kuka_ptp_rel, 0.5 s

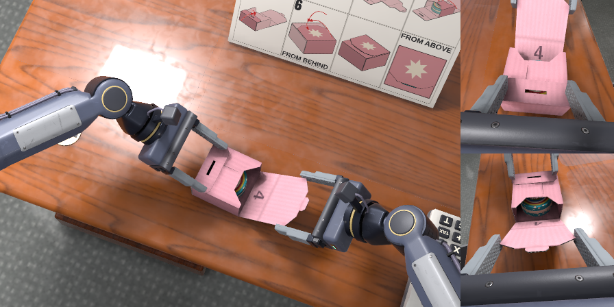R joints 61 47 60 105 -7 43 93, 473 -170 79, 19 79 -58, 97 -23 0, 96. L joints 30 69 60 83 -24 56 101, 511 -6 66, -17 -80 -58, -98 21 0, 77. Torso joints 403. Base. Camera 139 -130 1294, 31 7 -95, 22 -97 0

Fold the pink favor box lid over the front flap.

R: PTP_REL {A1 -10.87, A2 -3.43, A3 -1.84, A4 0.25, A5 2.07, A6 -4.89, A7 7.35}
R: GRIP(92.5)
